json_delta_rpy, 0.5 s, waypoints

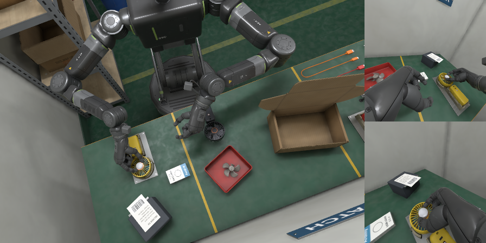R 642 -249 67, 47 47 -75, 71 -71 -1, 17, tips 15 24 124, 15 69 126, 6 45 63, -11 43 56, -22 42 50. L 555 -56 143, -2 -76 -65, -100 2 0, 21, tips 15 -22 124, 16 -72 126, 6 -44 74, -10 -40 66, -21 -39 59. Base. Camera 832 8 998, -34 -4 -94, 19 98 -11

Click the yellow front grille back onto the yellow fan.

{"right": {"position": {"x": -0.2, "y": 0.3, "z": 13.9}, "rotation": {"roll": 0.0, "pitch": 0.1, "yaw": 0.0}, "grip": 0.25, "thumb": {"thumb_x": 0.0, "thumb_y": -4.6, "thumb_z": 0.0}, "index": {"index_x": 0.0, "index_y": 4.7, "index_z": 0.0}, "middle": {"middle_x": 0.0, "middle_y": -1.0, "middle_z": 7.6}, "ring": {"ring_x": 0.1, "ring_y": -2.0, "ring_z": 7.0}, "little": {"little_x": 1.0, "little_y": -3.3, "little_z": 7.8}}, "left": {"position": {"x": 0.0, "y": 0.0, "z": -0.2}, "thumb": {"thumb_x": 0.1, "thumb_y": 0.3, "thumb_z": 0.0}, "index": {"index_x": -0.1, "index_y": 0.1, "index_z": 0.0}, "middle": {"middle_x": -0.1, "middle_y": -0.1, "middle_z": 0.1}, "ring": {"ring_x": -0.1, "ring_y": 0.1, "ring_z": 0.0}, "little": {"little_x": 0.4, "little_y": -0.1, "little_z": 0.0}}}
